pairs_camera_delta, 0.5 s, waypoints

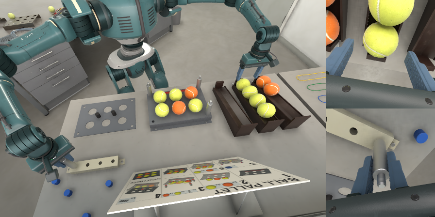R -352 193 562, -5 54 84, -68 60 -43, 21. L 415 -158 761, 5 62 78, -99 13 -4, 79. Base. Camera 626, -6 -62 -79

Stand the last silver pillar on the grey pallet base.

R: position x=+35 y=-44 z=-17 rotation rx=+0.1 ry=+0.7 rz=+0.5 grip=-21 | L: position x=+0 y=+0 z=+0 | base forward=+0 left=+0 turn_left=+0.0
